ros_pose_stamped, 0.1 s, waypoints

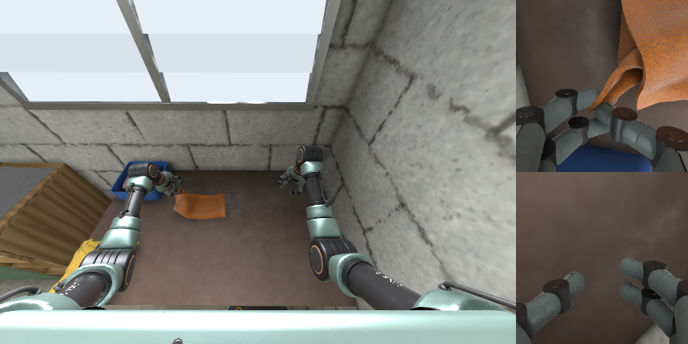R 578 -137 118, 10 17 -98, 70 69 19, 29, tips 0 -24 146, 12 23 147, -12 23 147. L 611 398 74, 37 -6 -93, -91 16 -37, 0, tips 0 3 142, 12 -10 146, -12 2 142. Base. Head 0 50. Camera 131 1 768, 64 0 -77, 0 -100 0
right_pose: {position: {x: 0.5778, y: -0.1365, z: 0.1175}, orientation: {x: 0.380, y: 0.920, z: 0.099, w: 0.014}}
right_gripper: {position: 0.0295}
right_thumb: {thumb_x: 0.0000, thumb_y: -0.0237, thumb_z: 0.1456}
right_index: {index_x: 0.0115, index_y: 0.0229, index_z: 0.1468}
right_middle: {middle_x: -0.0115, middle_y: 0.0227, middle_z: 0.1465}
left_pose: {position: {x: 0.6112, y: 0.3977, z: 0.0742}, orientation: {x: -0.633, y: 0.750, z: -0.145, w: 0.122}}
left_gripper: {position: 0.0000}
left_thumb: {thumb_x: 0.0000, thumb_y: 0.0027, thumb_z: 0.1415}
left_index: {index_x: 0.0115, index_y: -0.0095, index_z: 0.1461}
left_middle: {middle_x: -0.0115, middle_y: 0.0015, middle_z: 0.1416}
base: {forward: 0.0000, left: 0.0000, turn_left: 0.000}
head: {pan: 0.001, tilt: 0.874}

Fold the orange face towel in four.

right_pose: {position: {x: 0.5776, y: -0.1372, z: 0.1167}, orientation: {x: 0.380, y: 0.920, z: 0.099, w: 0.014}}
right_gripper: {position: 0.0296}
right_thumb: {thumb_x: 0.0000, thumb_y: -0.0238, thumb_z: 0.1455}
right_index: {index_x: 0.0115, index_y: 0.0230, index_z: 0.1467}
right_middle: {middle_x: -0.0115, middle_y: 0.0233, middle_z: 0.1465}
left_pose: {position: {x: 0.6092, y: 0.4037, z: 0.0722}, orientation: {x: -0.590, y: 0.758, z: -0.220, w: 0.167}}
left_thumb: {thumb_x: 0.0000, thumb_y: -0.0172, thumb_z: 0.1283}
left_index: {index_x: 0.0115, index_y: 0.0150, index_z: 0.1332}
left_middle: {middle_x: -0.0115, middle_y: 0.0131, middle_z: 0.1350}
base: {forward: 0.0000, left: 0.0009, turn_left: 0.000}
head: {pan: 0.001, tilt: 0.857}
